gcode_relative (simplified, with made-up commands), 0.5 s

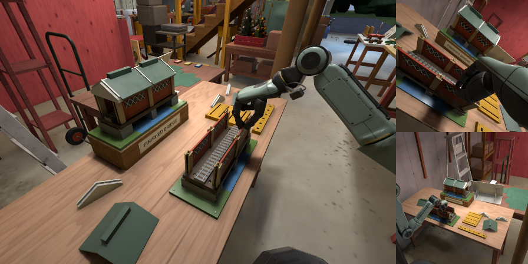R 408 278 158, 2 5 -100, 62 79 5, 0, tips 20 45 148, 31 65 149, 9 64 150, -13 52 68. Base. Camera -82 532 508, 79 -15 -59, -17 -98 2

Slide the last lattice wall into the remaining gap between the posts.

G91 G1 X0.5 Y0.5 Z-6.4 A0.0 B0.0 C0.0 S0.4
M100 (thumb) -0.1 -13.5 4.7
M100 (index) 1.1 5.4 1.9
M100 (middle) 1.3 7.1 3.4
